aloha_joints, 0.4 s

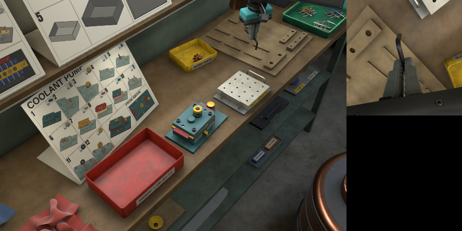R joints 8 5 90 -2 85 36, 699 -101 151, -1 -4 -100, 69 72 -3, 5. Camera 455 1112 961, 30 -63 -72, -90 -43 -1
[0.143, 0.081, 1.576, -0.040, 1.485, 0.620, 0.04]

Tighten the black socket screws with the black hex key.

[-0.084, 0.116, 1.533, -0.041, 1.474, 0.230, 0.00]
